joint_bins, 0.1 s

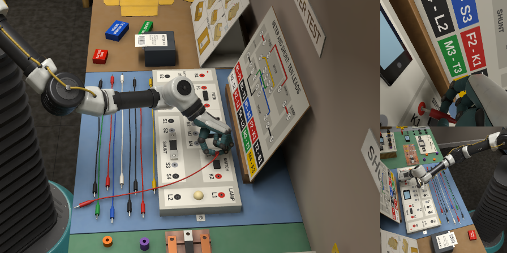R joints 3 52 61 2 -57 34, 308 -768 55, -39 -41 -82, 69 -72 3, 0, tips 17 36 106, 22 56 108, 7 45 62, -10 43 55, -22 42 50. Torso joints 462. Base. Camera -527 -1319 1131, 57 44 -69, 64 -77 3

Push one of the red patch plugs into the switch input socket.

130 126 128 122 126 128 0 129 130 127 128 127 127 128 128 129 128 128 128 128 128 128 128 128 128 128
